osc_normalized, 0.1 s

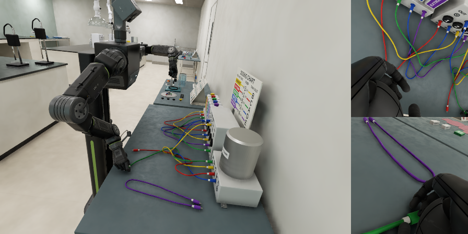R 193 -345 2, 39 14 -91, 33 -95 0, 14, tips 14 21 91, 14 58 92, 6 37 60, -9 34 52, -19 33 47. L 327 245 366, -26 -91 -32, -43 -18 88, 11, tips 14 -23 91, 14 -56 92, 6 -37 62, -9 -33 55, -18 -33 50. Base. Camera 407 -1061 628, -2 91 -41, 99 6 9

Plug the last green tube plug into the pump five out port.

[0.000, -0.004, 0.017, 0.000, 0.000, 0.000, 0.68, 0.000, 0.000, 0.000, 0.000, 0.000, 0.000, 0.000, 0.000, 0.000, 0.000, 0.000, 0.000, 0.000, 0.000, 0.000, 0.000, 0.000, 0.000, 0.000, 0.000, 0.000, 0.71, 0.000, 0.000, 0.000, 0.000, 0.000, 0.000, 0.000, 0.000, 0.000, 0.000, 0.000, 0.000, 0.000, 0.000, 0.000, 0.000, 0.000, 0.000]
